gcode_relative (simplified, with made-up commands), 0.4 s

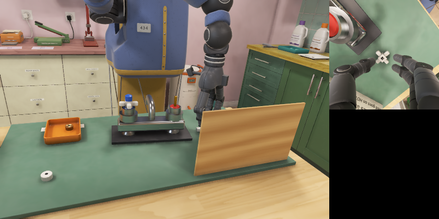R 711 66 69, -2 2 -100, -66 75 3, 45, tips 0 -34 176, 15 33 178, -15 33 178. Base. Camera 1365 -272 410, -88 26 -41, 25 97 6

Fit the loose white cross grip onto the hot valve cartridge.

G91 G1 X-0.5 Y0.9 Z-17.9 A0.0 B0.0 C0.0 S44.7
